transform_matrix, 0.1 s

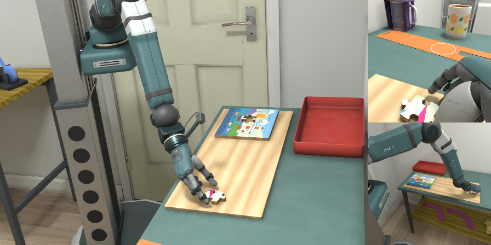R 338 -643 33, 59 -21 -78, -33 -95 1, 43, tips 15 7 124, 15 87 126, 7 43 74. Camera 304 -1659 699, -1 91 -42, 99 -4 -10
matrix: 0.740 -0.325 0.589 0.338 -0.247 -0.946 -0.212 -0.643 0.626 0.011 -0.780 0.033; gripper: 0.043; thumb: 0.015 0.007 0.124; index: 0.015 0.087 0.126; middle: 0.007 0.043 0.074

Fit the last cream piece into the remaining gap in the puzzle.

matrix: 0.738 -0.326 0.591 0.338 -0.246 -0.945 -0.215 -0.643 0.629 0.013 -0.778 0.032; gripper: 0.038; thumb: 0.015 0.010 0.124; index: 0.015 0.084 0.126
